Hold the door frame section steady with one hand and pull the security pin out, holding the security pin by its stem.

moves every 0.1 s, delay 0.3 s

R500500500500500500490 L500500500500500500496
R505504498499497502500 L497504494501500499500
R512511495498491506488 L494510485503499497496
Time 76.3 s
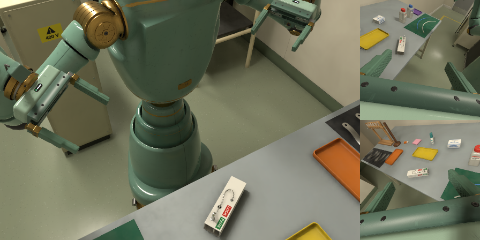C549 R457620352584548474464513407110e392657395 L561624429442540429422498562110e609660511

R520519491497487508500 L491517474505499497500
R528525487496485509490 L487524464506499496496
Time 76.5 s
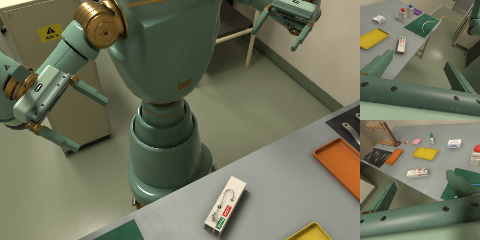C549 R457620352584548475465512407100e392657395 L561625429442541429422498562106e609660511

R531528486496484508500 L485527460506498496500
R531528486496484508490 L484527460506498496496
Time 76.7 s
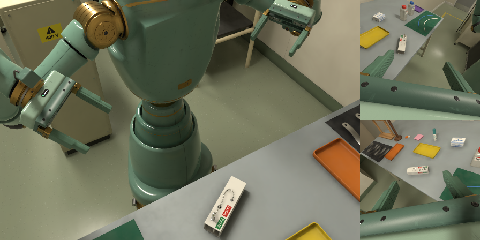C549 R460622351583551479470510405091e391655394 L560627426443543430422498562102e609659508

R531528486496484507500e511482480 L484527460506498496500e488502464
R531529486496483506490e519489478 L485528460506498495497e486502464
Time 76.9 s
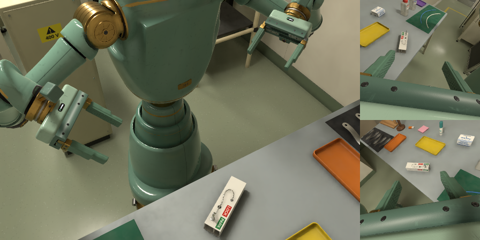C549 R466628349581557487481505402081e391651392 L557632418445548432421498562098e609658502

R532530486497483506500e527496476 L485529459506498495500
R531529486497483505490 L485528459505498496496
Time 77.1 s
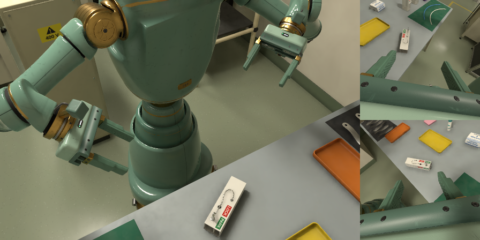C549 R475636345578563498497501400071e392646388 L552640406448555434420497560094e607658494

R532529487497482505500 L484529459505498496500
R531529488497482505490 L484530460506498495496
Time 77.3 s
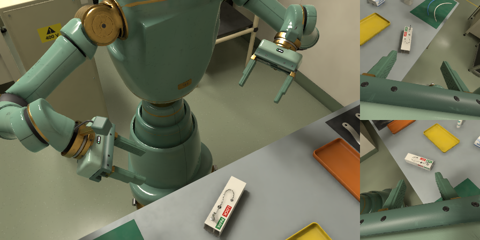C549 R482643342574567507510499401061e396643383 L549647397451560437419497559091e604659486

R531530489497482504500 L484530460506497495500
R531531489498482503493 L484531460506497496497
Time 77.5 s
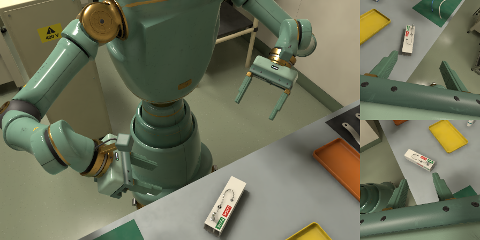C549 R489649339570570516524498403051e403643378 L545653388454564439419497558087e601658478

R530531490499482502500 L485531462505498496500
R530532492499482502500 L484532462505498495500
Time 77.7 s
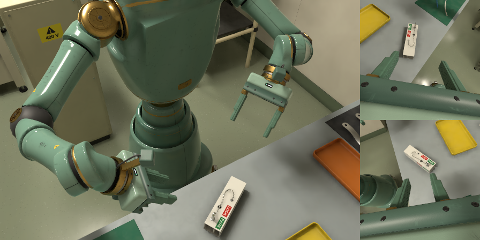C549 R495656336564573524538498407041e412643373 L542660379458569441418498557083e596658471

R528531495499482502500 L484532465506498495500
R524530497499481502500 L486531470506498495500e472489475
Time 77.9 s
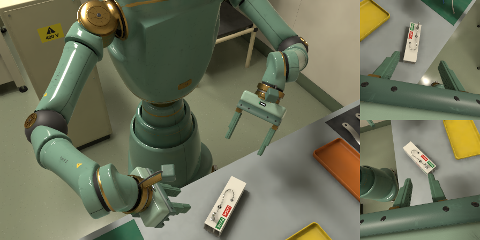C549 R502663333559574533550498414034e422643369 L539667370461573444417498555080e591657464

R518525501499483501500 L490527478505498496500e477491481
R512519504500486501500 L494522485503498497500
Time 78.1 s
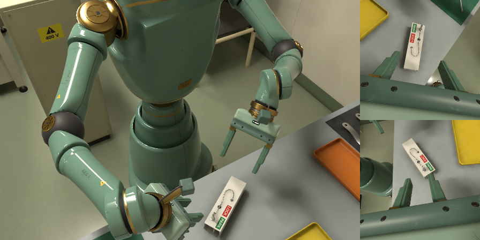C549 R509670332553575541562499422034e433641366 L535674362464577447416498554080e585656457

R506511504500492501500 L496513492502499498500
R502503502499497500500
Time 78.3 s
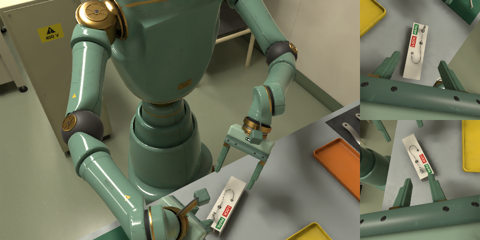C549 R513677331545575548573500431034e445639365 L533681356468581451415499553080e578653451

hold
hold
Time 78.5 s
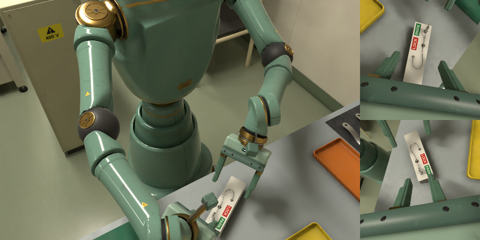C549 R515681332540575552579500438034e454637365 L532686353470582452415499552080e574652448

hold
hold
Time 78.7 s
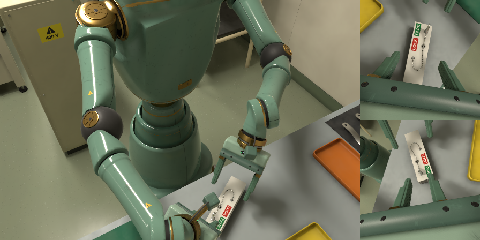C549 R515681332540575552580500440034e456636365 L531686353470583453415500553080e572652447

R502505504500500500496 L497509494500499500494e495498497
R505510507500500500493 L495517488500499500488e488496493
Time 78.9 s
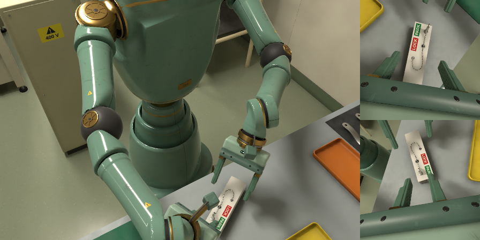C549 R516681332540575552580500439034e456636365 L531686353470583453415500552080e572652447

R506512508 L494520485
R506511509500500500496 L494520486499500499494
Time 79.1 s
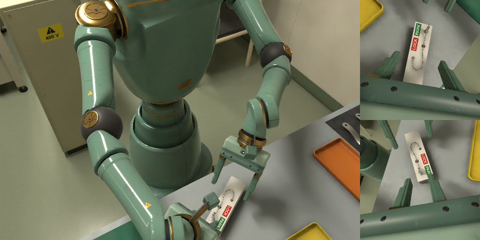C549 R516681332540576552580500439034e456636365 L531686352470583452415500552080e572652447

R505511509 L494518490
R505509507 L495514493
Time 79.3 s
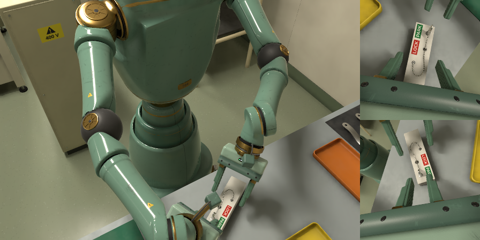C549 R517684334540575552580500439027e455638366 L530691349471583452414500552068e570651446

R504507506 L497508495
R503505505 L498502498500500500460
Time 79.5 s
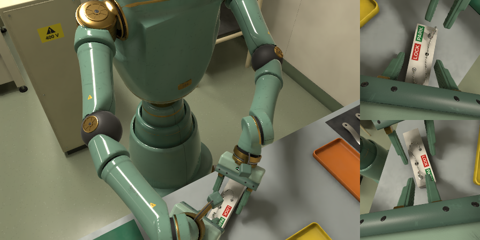C549 R518687336540576552580500440023e455640366 L529696346471583452415500552062e565651444

R502503504 L499500500500500500460
R501502502500500501497 L499499500500500500490
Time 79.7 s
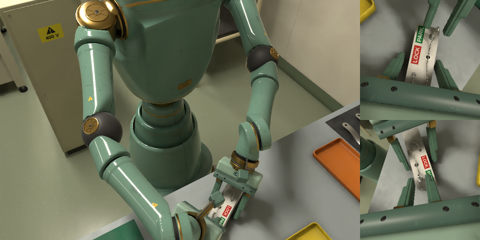C549 R519689337540576552580500440023e454642367 L528698345471583452415500552062e561651443

L499499500500500500490
L500499501500500500490
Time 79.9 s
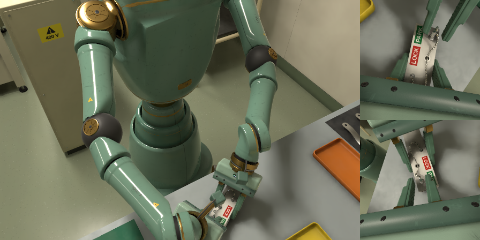C549 R520690338540575552580500439023e454643367 L528699344471583452415500552045e560651442

L500499501
R500499501500500500480
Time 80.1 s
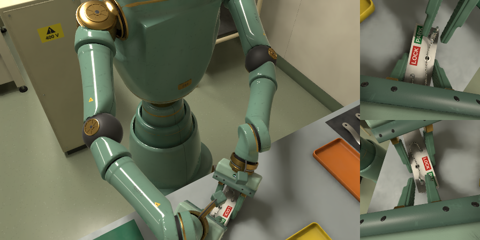C549 R520690339539576552580501439020e454644367 L528699344471583452415500552045e560650442

hold
L501499500500499500500
